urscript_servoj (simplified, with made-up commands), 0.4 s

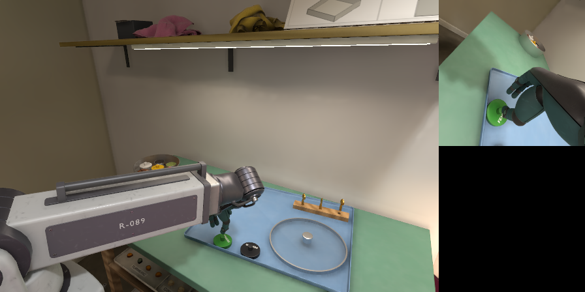R joints 42 83 11 38 -88 -99, 465 -229 59, 1 1 -100, 59 81 1, 27, tips 15 27 122, 24 68 123, 7 68 123, -8 31 78, -18 32 71. Torso joints 654. Base. Camera -137 -440 586, 88 29 -38, 31 -95 -3
servoj([0.7399, 1.4566, 0.011, 0.6552, -1.5426, -1.7309])
rq_move(182)
set_thumb([0.015, 0.027, 0.122])
set_index([0.024, 0.068, 0.123])
set_middle([0.007, 0.068, 0.123])
set_ring([-0.008, 0.031, 0.078])
set_little([-0.018, 0.032, 0.071])
set_torso([0.654])
set_base([0.000, 0.000, 0.0000])

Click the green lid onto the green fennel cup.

servoj([0.7729, 1.4484, 0.015, 0.6407, -1.5566, -1.7618])
rq_move(183)
set_thumb([0.015, 0.026, 0.122])
set_ring([-0.008, 0.032, 0.077])
set_little([-0.018, 0.033, 0.071])
